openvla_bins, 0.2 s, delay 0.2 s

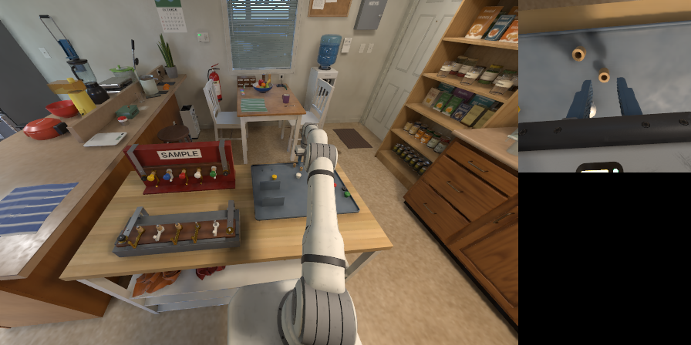R 262 -56 1044, 0 74 68, 99 -7 8, 32. Base. Camera 731, 0 -73 -68

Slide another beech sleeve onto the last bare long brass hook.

128 130 130 128 128 128 74 128 128 128
